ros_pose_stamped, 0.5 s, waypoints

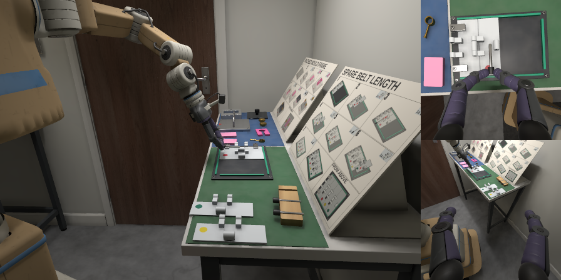R 313 -99 242, 27 85 -46, 96 -29 4, 126, tips 0 -74 146, 0 74 147. L 317 537 50, 43 14 -89, 31 -95 0, 6, tips 0 12 145, 0 -11 146. Camera 623 -168 347, -41 84 -34, 91 42 -6
right_pose: {position: {x: 0.3132, y: -0.0988, z: 0.2422}, orientation: {x: -0.680, y: -0.516, z: -0.428, w: 0.299}}
right_gripper: {position: 0.1261}
right_thumb: {thumb_x: 0.0000, thumb_y: -0.0744, thumb_z: 0.1461}
right_index: {index_x: 0.0000, index_y: 0.0736, index_z: 0.1467}
left_pose: {position: {x: 0.3174, y: 0.5371, z: 0.0500}, orientation: {x: -0.960, y: -0.152, z: -0.231, w: 0.035}}
left_gripper: {position: 0.0064}
left_thumb: {thumb_x: 0.0000, thumb_y: 0.0124, thumb_z: 0.1454}
left_index: {index_x: 0.0000, index_y: -0.0106, index_z: 0.1461}

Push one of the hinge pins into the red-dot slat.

right_pose: {position: {x: 0.3132, y: -0.0988, z: 0.2423}, orientation: {x: -0.679, y: -0.515, z: -0.428, w: 0.299}}
left_pose: {position: {x: 0.2833, y: 0.5653, z: 0.0312}, orientation: {x: -0.961, y: -0.159, z: -0.224, w: 0.035}}
left_gripper: {position: 0.0000}
left_thumb: {thumb_x: 0.0000, thumb_y: 0.0018, thumb_z: 0.1407}
left_index: {index_x: 0.0000, index_y: 0.0042, index_z: 0.1395}
